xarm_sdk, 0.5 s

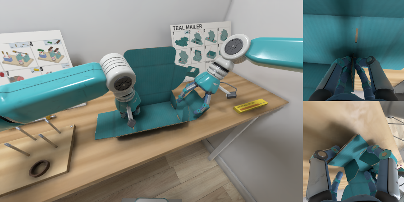R 469 -146 871, -11 45 -88, -23 85 47, 87, tips 0 -50 123, 50 0 123, 0 50 123, -49 0 123. L 446 86 838, 29 1 -96, -85 47 -25, 0, tips 0 7 119, 6 0 122, 0 -6 122, -9 0 123. Base. Head 1 43. Camera 157 1 1169, 73 1 -68, 1 -100 0
right.set_servo_cartesian([469.5, -145.8, 871.3, 152.2, 0.4, -165.0])
right.set_gripper_position(584)
right.move_thumb(0.0, -50.1, 123.5)
right.move_index(49.9, 0.0, 122.7)
right.move_middle(0.0, 49.9, 123.3)
right.move_ring(-49.4, 0.0, 123.0)
left.set_servo_cartesian([445.7, 86.2, 838.5, -165.4, 8.5, -116.9])
left.set_gripper_position(0)
left.move_thumb(0.0, 7.2, 119.4)
left.move_index(5.8, 0.0, 122.5)
left.move_middle(0.0, -6.2, 122.3)
left.move_ring(-9.3, 0.0, 122.7)
base.move(0.0, 0.0, 0.0)
head.move(0.8, 43.2)

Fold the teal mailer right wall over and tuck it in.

right.set_servo_cartesian([459.4, -105.9, 913.7, 149.3, 0.1, -165.1])
right.set_gripper_position(586)
right.move_index(50.2, 0.0, 122.7)
right.move_middle(0.0, 50.3, 123.3)
right.move_ring(-49.8, 0.0, 123.0)
left.set_servo_cartesian([443.9, 87.7, 825.6, -166.3, 8.3, -117.0])
left.move_thumb(0.0, 2.7, 117.3)
left.move_index(-10.2, 0.0, 112.8)
left.move_middle(0.0, 8.8, 113.3)
left.move_ring(6.5, 0.0, 113.9)
head.move(0.7, 43.2)
